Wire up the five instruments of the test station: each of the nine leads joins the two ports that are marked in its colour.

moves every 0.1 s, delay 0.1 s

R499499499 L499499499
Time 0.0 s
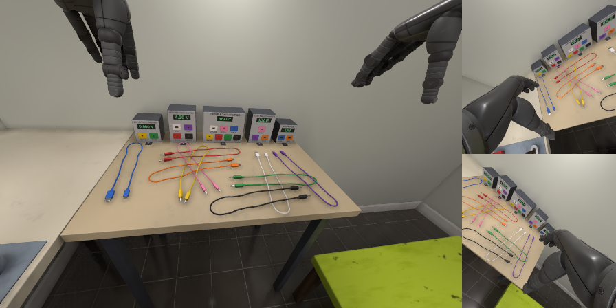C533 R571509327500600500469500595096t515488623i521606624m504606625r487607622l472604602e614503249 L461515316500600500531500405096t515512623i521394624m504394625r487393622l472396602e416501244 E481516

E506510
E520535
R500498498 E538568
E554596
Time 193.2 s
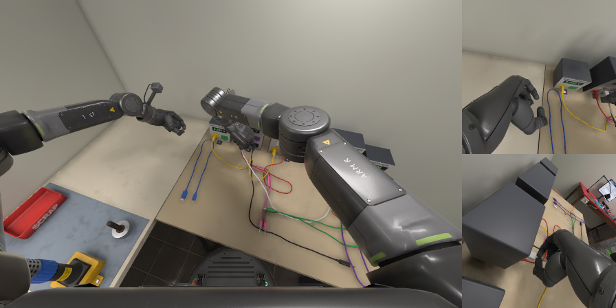C552 R512630361500600505592502460000t517538607i519552609m507545563r490543556l478542551e538564311 L453618368564574477506466406008t518470607i518436608m507456575r490460566l479461559e386554290 E500550

R503498504i502492495
R503498505500500500500t502510495i502491494
R504498506t503511494i502489493
Rt502513493i501488492
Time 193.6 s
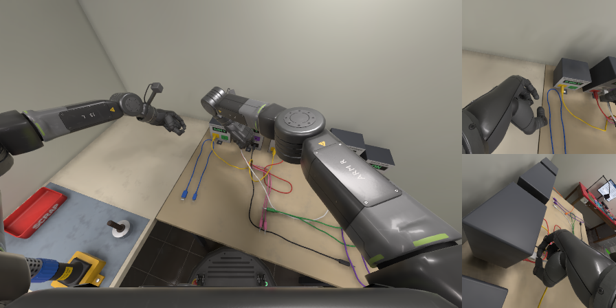C552 R511630362500600504592502460000t516538607i520552609m507545563r490543556l478542551e535564311 L453618369564574477506466406008t518470607i518436608m507456575r490460566l479461559e386554291 E500550

Rt503514492i503487491
Rt504515491i504486490
hold
hold
R507498506502500500500
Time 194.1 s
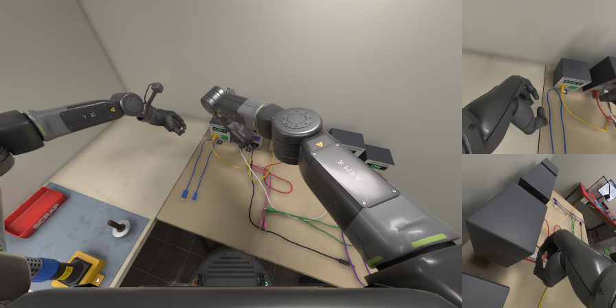C552 R511630362500600504592502461000t516538607i519552609m507545563r490543556l478542551e534565311 L453618369564574477506466406008t518470607i518436608m507456575r490460566l479461559e387554291 E500550

R508497508504499500500
R510497510505499500500
R511497512505499500500
R511497514505499500500
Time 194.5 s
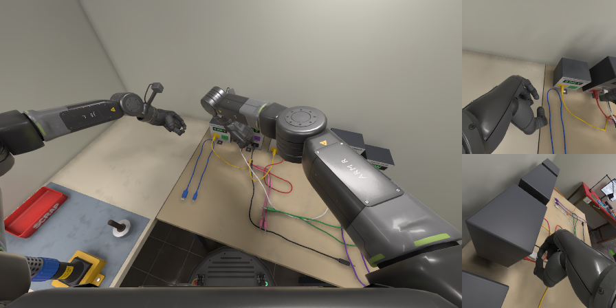C552 R511630363499600508592504462000t515538607i519552609m507545563r490543556l478542551e537564312 L453618369564574477506466406008t518470607i518436608m507456575r490460566l479461559e387554291 E500550

R512497516505500499500
R513498516504500499500
R513499515
R512500511
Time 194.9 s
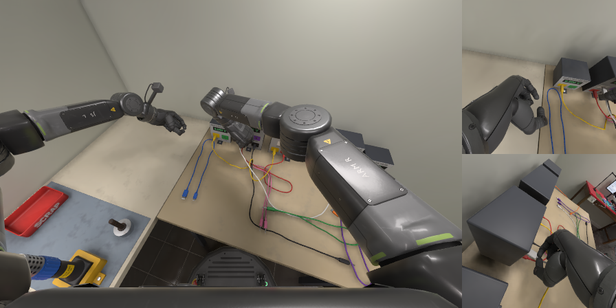C552 R511629364499599512593505464000t516538607i519553609m507545563r490543556l478542551e540564314 L454618370564574478506466406008t518470607i518436608m507456575r490460566l479461559e388554292 E500550

R511499507
R510499507
R509498508
hold
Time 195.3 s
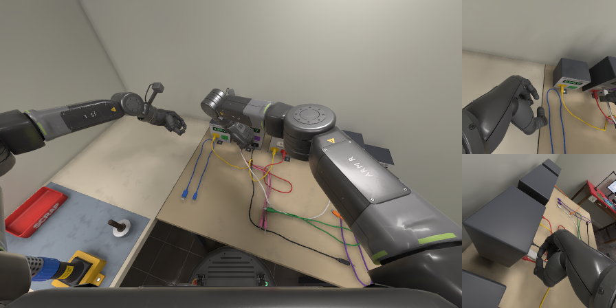C552 R511630363499599513593506464000t515538607i519552609m507545563r490543556l478542551e541563313 L453618369564574477506466406008t518470607i518436608m507456575r490460566l479461559e387554291 E500550

hold
hold
R507499505499501500500
R505499500498502500500
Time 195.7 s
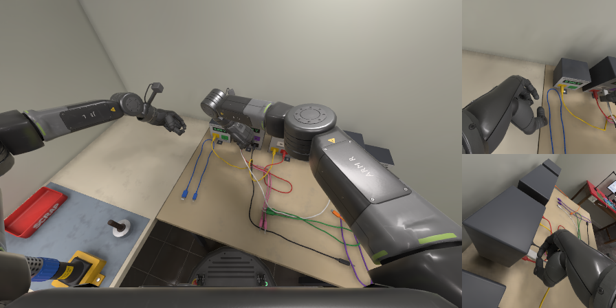C552 R512630363499599513593505464000t515538607i519552609m507545563r490543556l478542551e541563313 L453618369564574477506466406008t518470607i518436608m507456575r490460566l479461559e387554291 E500550

R501499491495503499500
R497499481494503499500
R491497472495501500500t503513492i503487491
R491493469t502509495i502491494
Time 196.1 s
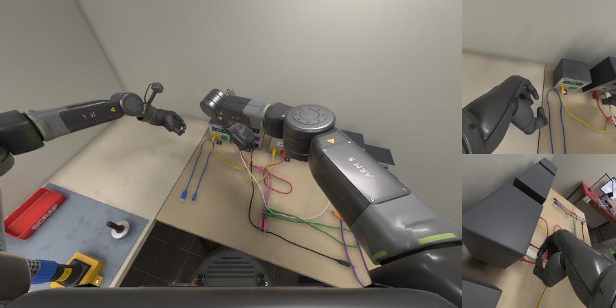C553 R510630356500600506592502460000t516538607i519552609m507545563r490543556l478542551e542564311 L453619368563574477506466406008t518470607i518436608m507456575r490460566l479461559e386554289 E500550

R492492471499500500500t502508496i502492495
R494494476t502509495i502491494
R496496484t502508495i501492494
R498497490i500492495
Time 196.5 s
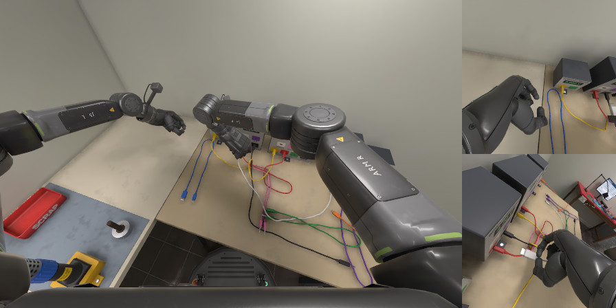C552 R507628347500600505592502461000t517538607i521552609m507545563r490543556l478542551e546563313 L453618368564574477506466406008t518470607i518436608m507456575r490460566l479461559e386554290 E500550

R500498495
hold
hold
hold
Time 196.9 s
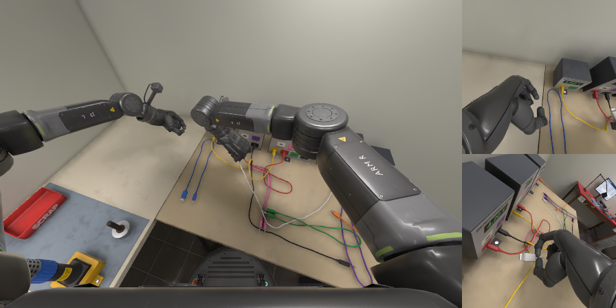C552 R506627344500600505592502461000t516538607i525551608m507545563r490543556l478542551e546563313 L453619368564574477506466406008t518470607i518436608m507456575r490460566l479461559e386554290 E500550

hold
hold
hold
hold
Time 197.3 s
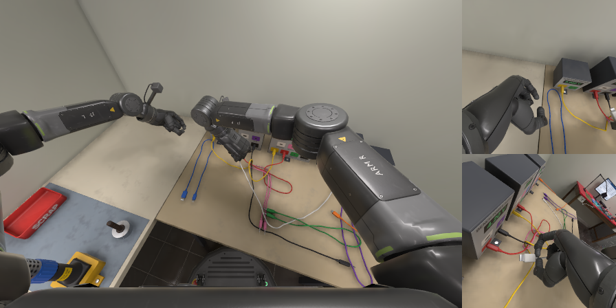C552 R506627345500600505592502460000t516538607i525550608m507545563r490543556l478542551e546563313 L453619368564574477506466406008t518470607i518436608m507456575r490460566l479461559e386554290 E500550

R500499498
R500499497 L501499497 B502500500
hold
R501499498
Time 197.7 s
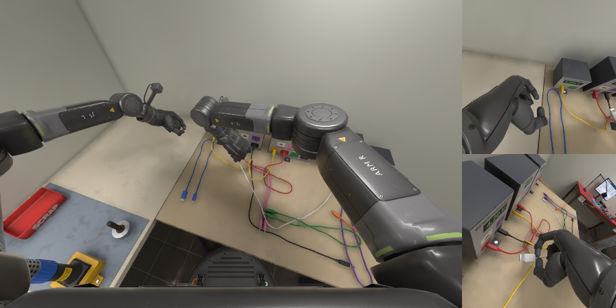C552 R506627344500600505592502461000t516538607i525550608m507545563r490543556l478542551e546563313 L453619368564574477506466406008t518470607i518436608m507456575r490460566l479461559e386554290 E500550

hold
L501498498
hold
hold
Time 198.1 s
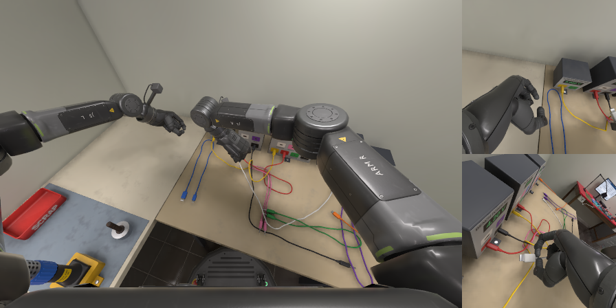C552 R506627344500600505592502461000t516538607i525550608m507545563r490543556l478542551e546563313 L453619368564574477506466406008t518470607i518436608m507456575r490460566l479461559e386554290 E500550

hold
R501499499500502501500
R501499499499505502500
R501500498499509503500
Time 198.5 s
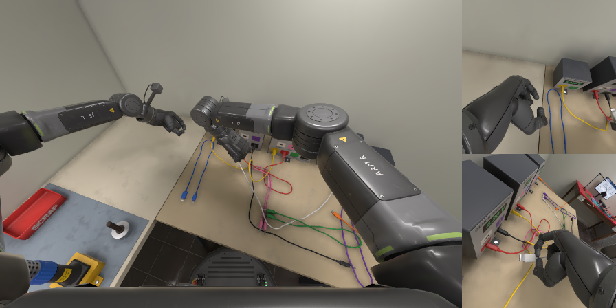C552 R506627344500600505591502459000t516538607i525550608m507545563r490543556l478542551e547563313 L453619368564574477506466406008t518470607i518436608m507456575r490460566l479461559e386554290 E500550

R500500498498512505500
R500500499498515506500
R501500499498515506500e505501500
R501500498499514506500e506496502
